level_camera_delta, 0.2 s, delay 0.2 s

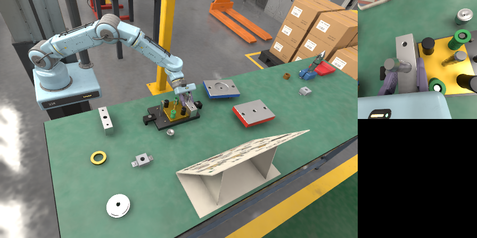R 123 704 733, 37 60 -70, -89 1 -46, 36. Camera 765, 10 74 66, 99 -13 0

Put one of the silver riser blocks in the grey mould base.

R500499501500501500515
